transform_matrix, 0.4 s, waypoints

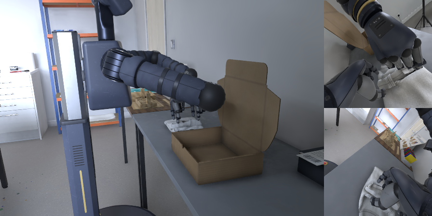R 350 0 67, 0 0 -100, 1 100 0, 29, tips 15 16 124, 15 77 125, 6 44 74, -10 40 66, -21 39 60. L 461 8 66, 0 0 -100, 1 100 0, 30, tips 15 -16 125, 15 -78 126, 6 -44 74, -10 -40 66, -21 -39 60. Base. Camera -38 -1119 433, 27 93 -25, 96 -28 -4
right matrix: -1.000 0.008 0.003 0.350 0.008 1.000 -0.003 0.000 -0.003 -0.003 -1.000 0.067; gripper: 0.029; thumb: 0.015 0.016 0.124; index: 0.015 0.077 0.125; middle: 0.006 0.044 0.074; ring: -0.010 0.040 0.066; little: -0.021 0.039 0.060
left matrix: -1.000 0.015 0.001 0.461 0.015 1.000 0.002 0.008 -0.001 0.002 -1.000 0.066; gripper: 0.030; thumb: 0.015 -0.016 0.125; index: 0.015 -0.078 0.126; middle: 0.006 -0.044 0.074; ring: -0.010 -0.040 0.066; little: -0.021 -0.039 0.060
base: 0.000 0.000 0.000

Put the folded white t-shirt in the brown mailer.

right matrix: -1.000 0.008 0.002 0.351 0.008 1.000 -0.003 -0.003 -0.002 -0.003 -1.000 0.100; index: 0.015 0.078 0.125; ring: -0.010 0.041 0.066
left matrix: -1.000 0.014 0.001 0.461 0.014 1.000 0.002 0.005 -0.001 0.002 -1.000 0.100; middle: 0.006 -0.044 0.075; little: -0.021 -0.039 0.059
